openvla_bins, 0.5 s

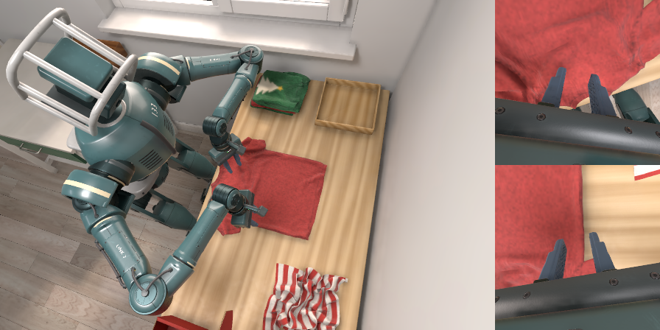R 25 178 960, 41 43 80, -13 90 -42, 34. L -50 4 1056, 26 60 75, -75 62 -24, 34. Base. Camera 1045, -14 -42 -89

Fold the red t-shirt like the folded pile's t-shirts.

186 144 112 121 154 136 80 119 181 103 120 149 129 78 128 128 128
